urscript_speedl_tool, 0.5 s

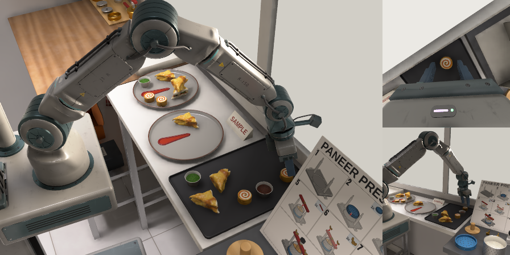R 233 844 809, 24 97 2, 1 1 -100, 54. Base. Camera 1768, -3 65 76, 100 5 0

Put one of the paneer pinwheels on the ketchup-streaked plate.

speedl(in_tool([-0.014, 0.002, 0.067, 0.00, 0.00, 0.00]), a=5)
rq_move(143)
set_base([0.000, 0.000, 0.000])
